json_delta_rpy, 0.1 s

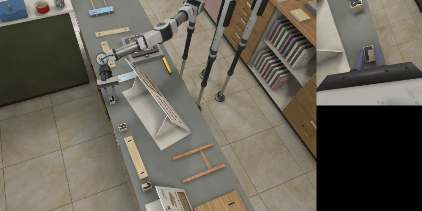R 927 335 22, 9 67 -74, 99 -12 1, 27. Base. Camera 1071 1142 1212, -26 -47 -84, -91 42 4

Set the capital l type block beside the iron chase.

{"arm": {"position": {"x": 0.0, "y": -0.7, "z": 5.5}, "grip": 0.19}}
